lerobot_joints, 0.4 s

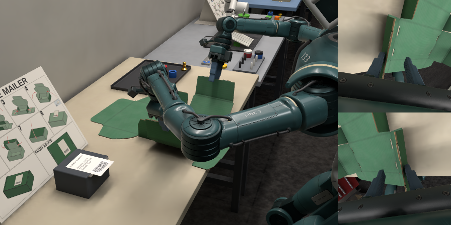R joints 79 54 -73 99 102 -80 43, 479 -191 132, 2 43 -90, 0 -90 -43, 44. L joints 81 52 -76 97 103 -80 44, 481 177 131, 0 -42 -91, -1 -91 42, 45. Torso joints 336. Base. Camera -44 1186 752, 41 -79 -46, -89 -46 -1
{"right_j1.pos": 78.6, "right_j2.pos": 54.1, "right_j3.pos": -73.2, "right_j4.pos": 98.6, "right_j5.pos": 102.4, "right_j6.pos": -80.0, "right_j7.pos": 42.8, "right_grip.pos": 40, "left_j1.pos": 80.6, "left_j2.pos": 51.6, "left_j3.pos": -75.6, "left_j4.pos": 97.4, "left_j5.pos": 102.8, "left_j6.pos": -80.1, "left_j7.pos": 44.0, "left_grip.pos": 41, "t1.pos": 336.2, "forward.pos": 0.0, "left.pos": 0.0, "turn_left.pos": 0.0}

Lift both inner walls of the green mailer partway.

{"right_j1.pos": 78.7, "right_j2.pos": 59.7, "right_j3.pos": -75.0, "right_j4.pos": 99.1, "right_j5.pos": 96.2, "right_j6.pos": -86.0, "right_j7.pos": 38.5, "right_grip.pos": 40, "left_j1.pos": 80.8, "left_j2.pos": 57.3, "left_j3.pos": -77.7, "left_j4.pos": 98.4, "left_j5.pos": 96.6, "left_j6.pos": -86.2, "left_j7.pos": 39.8, "left_grip.pos": 40, "t1.pos": 336.1, "forward.pos": -0.1, "left.pos": -0.1, "turn_left.pos": 0.0}
